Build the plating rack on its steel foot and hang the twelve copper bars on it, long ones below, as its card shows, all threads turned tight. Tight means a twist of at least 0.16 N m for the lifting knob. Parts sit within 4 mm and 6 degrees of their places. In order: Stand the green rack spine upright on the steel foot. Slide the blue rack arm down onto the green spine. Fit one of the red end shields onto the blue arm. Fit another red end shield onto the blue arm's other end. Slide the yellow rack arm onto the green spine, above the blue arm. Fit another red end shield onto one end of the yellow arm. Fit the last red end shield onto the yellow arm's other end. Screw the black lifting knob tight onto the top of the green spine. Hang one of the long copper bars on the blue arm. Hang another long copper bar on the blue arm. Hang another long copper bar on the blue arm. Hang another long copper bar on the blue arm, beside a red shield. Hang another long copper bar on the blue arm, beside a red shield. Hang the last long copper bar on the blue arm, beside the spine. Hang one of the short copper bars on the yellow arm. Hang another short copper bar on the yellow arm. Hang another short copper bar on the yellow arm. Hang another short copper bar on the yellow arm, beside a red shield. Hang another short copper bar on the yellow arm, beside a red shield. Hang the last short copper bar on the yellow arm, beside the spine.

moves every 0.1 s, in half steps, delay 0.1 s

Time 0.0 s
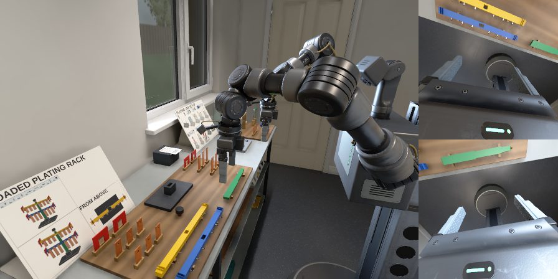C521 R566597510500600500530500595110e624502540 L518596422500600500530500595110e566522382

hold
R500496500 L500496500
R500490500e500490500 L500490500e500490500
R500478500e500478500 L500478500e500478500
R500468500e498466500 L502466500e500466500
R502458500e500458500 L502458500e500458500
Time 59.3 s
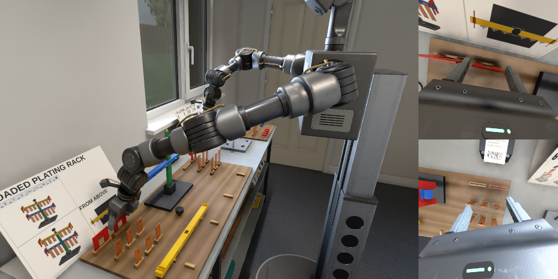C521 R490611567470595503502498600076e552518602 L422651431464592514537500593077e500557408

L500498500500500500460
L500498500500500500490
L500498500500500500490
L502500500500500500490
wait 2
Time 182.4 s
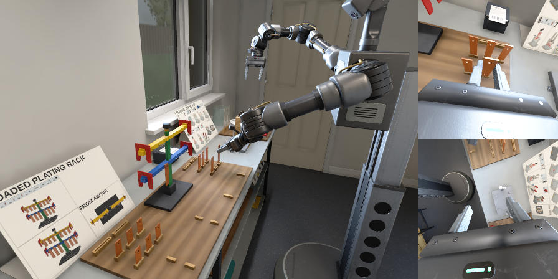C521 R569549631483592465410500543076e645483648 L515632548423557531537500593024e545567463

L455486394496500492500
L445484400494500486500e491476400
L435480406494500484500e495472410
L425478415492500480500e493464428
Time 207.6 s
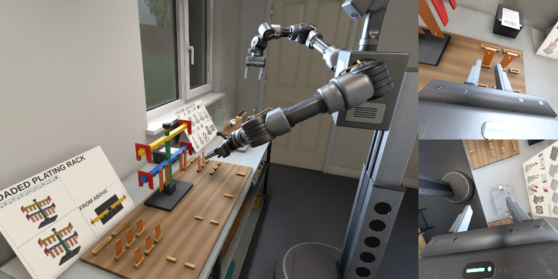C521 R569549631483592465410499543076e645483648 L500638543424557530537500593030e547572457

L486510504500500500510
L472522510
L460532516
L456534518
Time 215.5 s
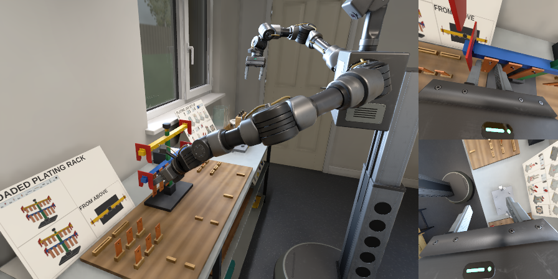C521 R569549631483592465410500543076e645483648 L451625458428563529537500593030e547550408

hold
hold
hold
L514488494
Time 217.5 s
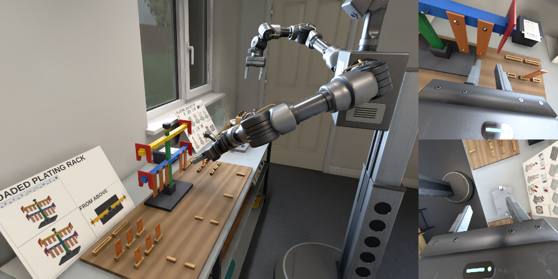C521 R569549631483592466410500543076e645483648 L488632521426560530537500593030e543563436

L555518608e513532594
L553514604502500502500e517528592
L551516598e521526588
L545512584502500502500e521520578
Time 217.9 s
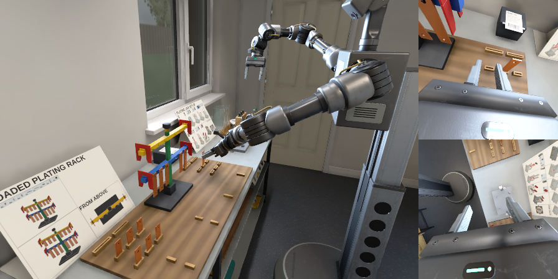C521 R569549631483592465410500543076e645483648 L498636542425558530537500593030e546569454

L537508570
L526506548500500502500
L516504532
L508502514
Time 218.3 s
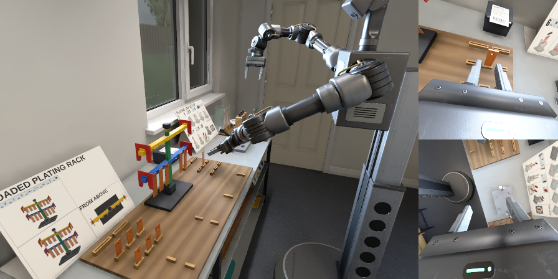C521 R569549631483592465410500543076e645483648 L505637555424557530537500593030e549573467

hold
hold
hold
hold
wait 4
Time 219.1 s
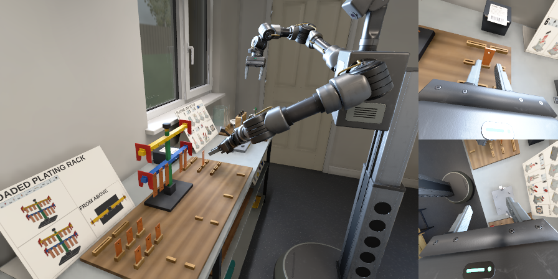C521 R569549631483592465410500543076e645483648 L505638556424557530537500593030e550573469

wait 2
L486510504500500500510
L472520510
L460530514
L458532518
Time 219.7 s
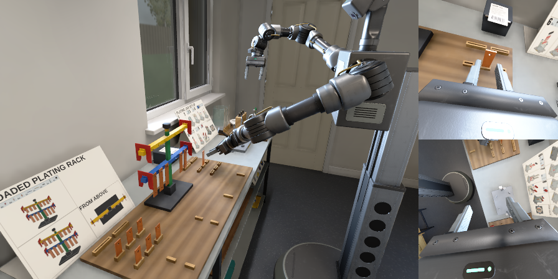C521 R569549631483592466410499543076e645483648 L502640557424557530537500593040e551574471

L464528514
L474520512
L486510504
hold
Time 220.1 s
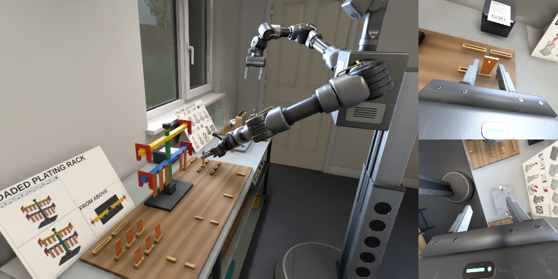C521 R569549631483592465410500543076e645483648 L495645560424557530537500593040e554575477

hold
hold
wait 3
L502502502
hold
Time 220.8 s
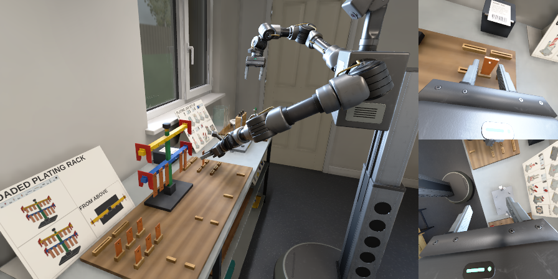C521 R569549631483592465410500543076e645483648 L495645560424557530537500593040e554576478

hold
hold
L500500500500500500460
hold
hold
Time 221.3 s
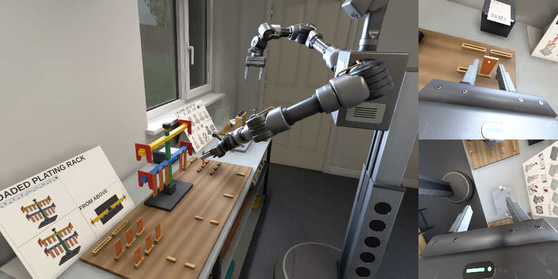C521 R569549631483592465410500543076e645483648 L495646560424557530537500593040e555576478

hold
hold
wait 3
L500482500e490486494
L500462496e480478482
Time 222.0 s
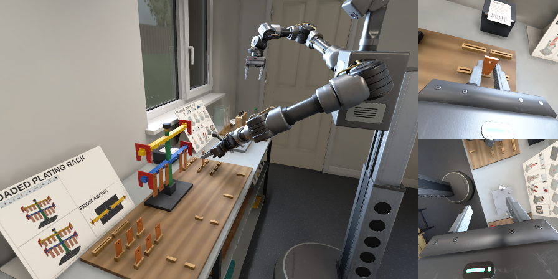C521 R569549631483592465410500543076e645483648 L495646560424557530537500593025e555576478

L496442476502500502500e466468456
L492438450e461470428
L487458418502500504500e463476408
L481486394e469480398
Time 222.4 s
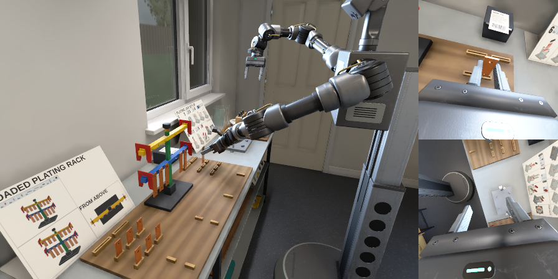C521 R569549631483592465410500543076e645483648 L495637556423557531537500593025e549571471

L477504382e477484394
L473502380498500498500e481480394
L471496382496500492500e487476396
L467488384496500488500e491472400
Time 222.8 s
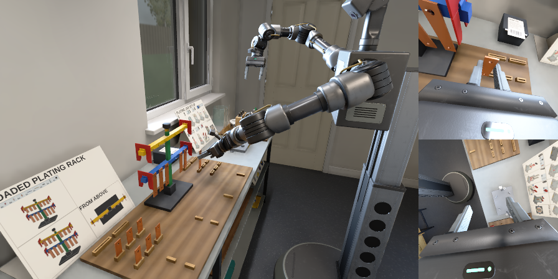C521 R569549631483592465410500543076e645483648 L491635535423556531537500593024e544567450

L463478388494500482500e493464406
L459470392492500478500e493456418
L455462400490500474500e492448438
L455458410488500472500
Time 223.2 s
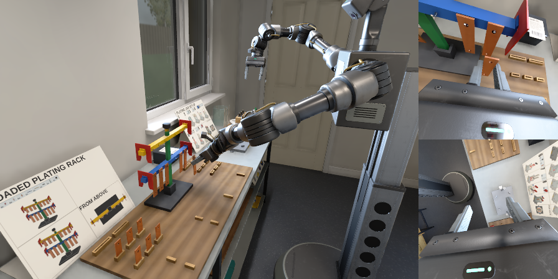C521 R569549631483592465410500543076e645483648 L484631513430565529537500593024e543560432

L461460426488498472500
L470464442490498474500
L478472462492500482500
L484480476494500488500
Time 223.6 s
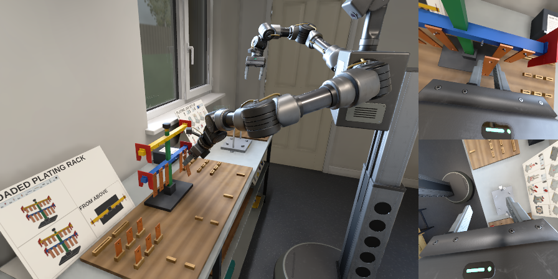C521 R569549631483592465410499543076e645483648 L477624498442578523537500593024e541551426

L492492488
L496496496
hold
hold
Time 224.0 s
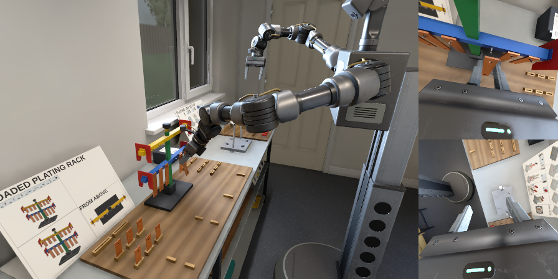C521 R569549631483592465410500543076e645483648 L474622494446582521537500593024e540548426

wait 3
L490504502500500498500
L482508506
L478510508
L482510508
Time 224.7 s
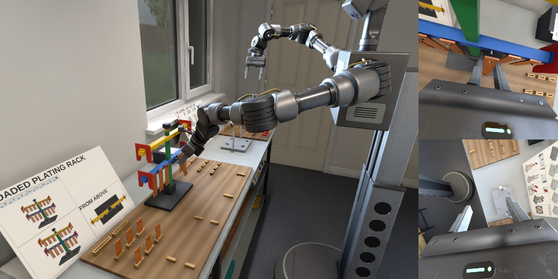C521 R569549631483592466410499543076e645483648 L472623495447582521537500593024e540548428

L486508504502500504500
L490506504504500510500
L488506504508500520500
L488504504510500526500e512520472
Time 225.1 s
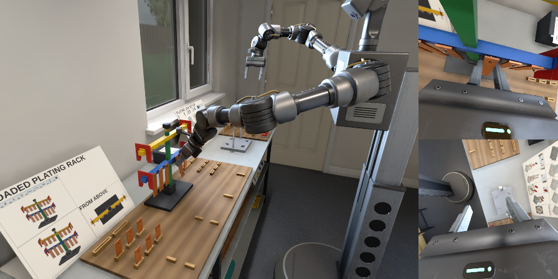C521 R569549631483592465410500543076e645483648 L469624496444580522537500593024e540550430

L490504504512500528500e514522470
L492500502512500526500
L496502502508500520500
L496500500506500514500
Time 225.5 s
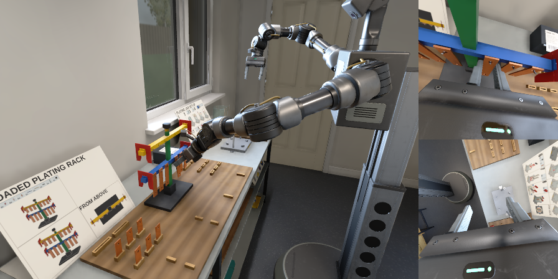C521 R569549631483592465410500543076e645483648 L467625497431567528537499593024e542554425

hold
hold
L500500502500500502500
hold
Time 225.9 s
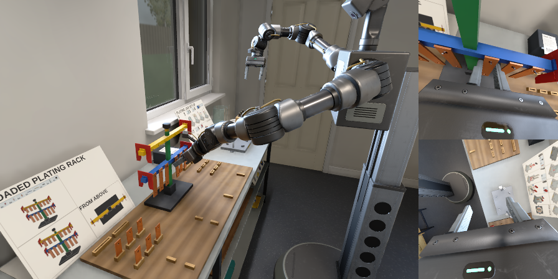C521 R569549631483592465410500543076e645483648 L467625497428564529537499593024e543556423

hold
L502498500
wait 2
L500500500500500500510
L500500500500500500506
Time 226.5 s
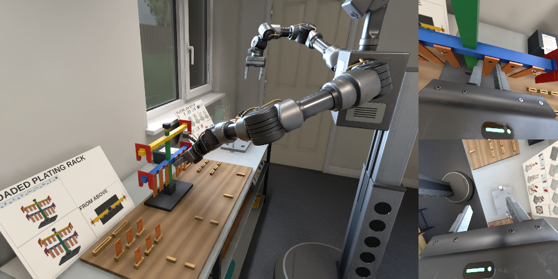C521 R569549631483592465410500543076e645483648 L467625497428563529537500593024e544556423

hold
hold
hold
hold
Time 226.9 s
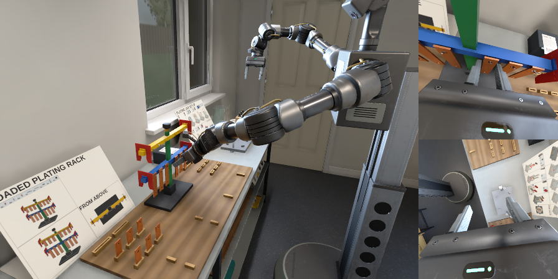C521 R569549631483592465410500543076e645483648 L467625497428563529537500593030e544556423

hold
hold
L510490496
L524476492
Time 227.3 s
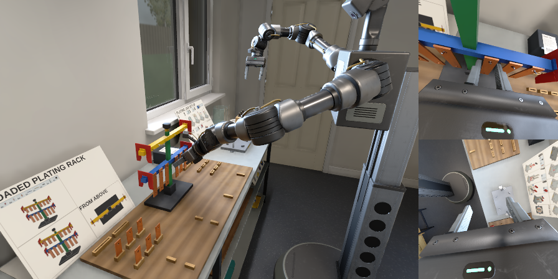C521 R569549631483592465410500543076e645483648 L467625497428563529537500593030e544556423

L540452494502508502500
L552432502504516504500
L558412514504526506500e508454444
L558406522504532508500e508448448
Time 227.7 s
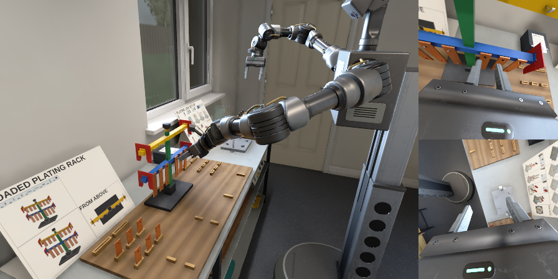C521 R569549631483592465410500543076e645483648 L475615497429561535543499590030e545553415

L558402526504534506500
L560404528504534506500
L560402526502532504500
L560402524502530504500
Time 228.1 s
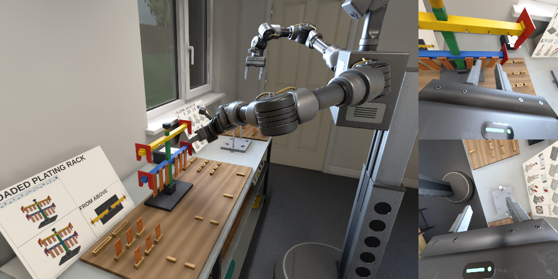C521 R569549631483592465410500543076e645483648 L487597502436557551562499579030e547543406

L556406522502526500500
L552416520500522500500e502450488
L546428518498518500500e498448492
L538442514498514498500e498458496
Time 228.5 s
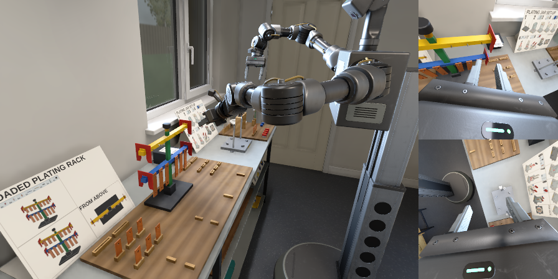C521 R569549631483592465410500543076e645483648 L497579506444556561574500568030e548534401

L528456510498510498500
L518470506
hold
hold
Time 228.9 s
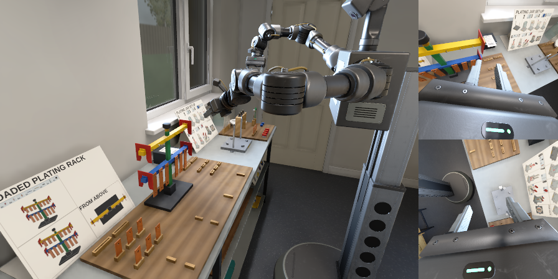C521 R569549631483592465410500543076e645483648 L502571507448557563577500563030e548528401

L500500500
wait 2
B500500504
B500500516
B500500534
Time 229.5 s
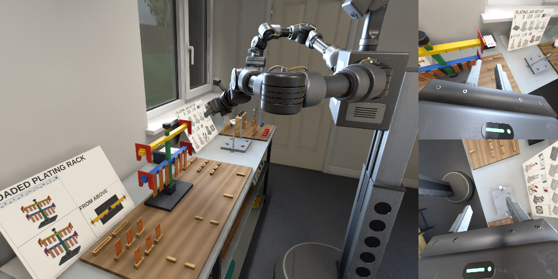C521 R568549631483592465410500543076e644483648 L502571507448557563577500564030e548528401

R496498494 L498500494 B500500550
B500500561
R496498492 L500500492 B500500566
L502500496 B500500566
